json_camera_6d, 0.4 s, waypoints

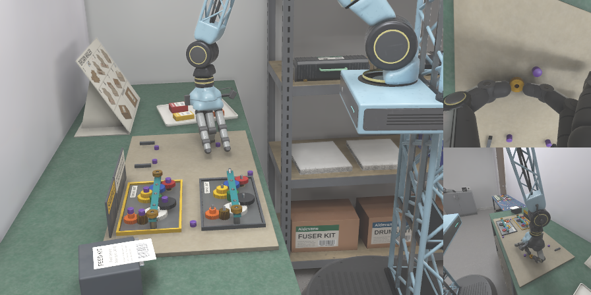R -45 -25 1714, 4 94 34, 27 32 -91, 18, tips 0 -22 158, 30 121 161, 0 19 161, -30 125 157. Base. Camera 639, -3 -93 -37
{"arm": {"position": [-0.045, -0.025, 1.714], "rotation": [0.962, -0.132, 0.240, 0.271, 0.317, -0.909], "gripper": 0.018, "thumb": [0.000, -0.022, 0.158], "index": [0.030, 0.121, 0.161], "middle": [0.000, 0.019, 0.161], "ring": [-0.030, 0.125, 0.157]}, "base": [0.000, 0.000, 0.000]}

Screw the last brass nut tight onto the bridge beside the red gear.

{"arm": {"position": [-0.045, -0.028, 1.713], "rotation": [0.962, -0.132, 0.240, 0.271, 0.317, -0.909], "gripper": 0.003, "thumb": [0.000, -0.020, 0.157], "index": [0.030, 0.116, 0.164], "middle": [0.000, 0.015, 0.158], "ring": [-0.030, 0.116, 0.164]}, "base": [0.000, 0.000, 0.000]}
